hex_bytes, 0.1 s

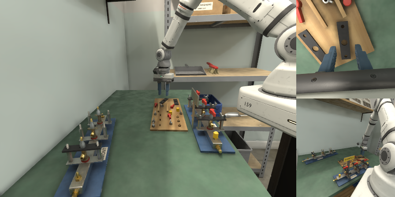R 84 263 890, 0 100 0, -89 0 47, 36. Base. Camera 320, -1 31 95, 100 3 0

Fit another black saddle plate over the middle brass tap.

7FD7F782B81C8027E2AC1800800800
